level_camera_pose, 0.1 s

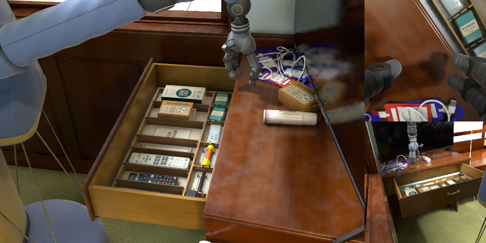R 158 907 1431, 7 100 -4, -60 7 80, 63, tips 0 -43 177, 15 42 178, -15 42 178. Base. Camera 1823, -4 61 79, 100 7 0
R540727608507600496440507580063t500500500i500500500m500500500 B500500500

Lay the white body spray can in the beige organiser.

R545726598506600496453506588063
